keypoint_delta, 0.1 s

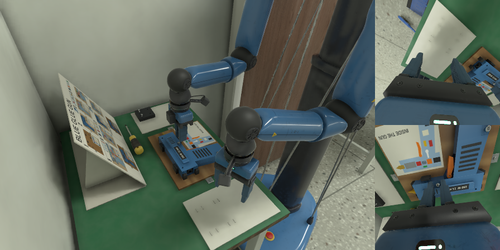R -29 572 659, 0 100 0, 46 0 -89, 18. L 115 540 402, 0 100 0, -78 0 62, 70. Base. Camera 1432, -1 62 78, 100 1 0

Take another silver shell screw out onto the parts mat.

R499504500 L500500500 B500500500
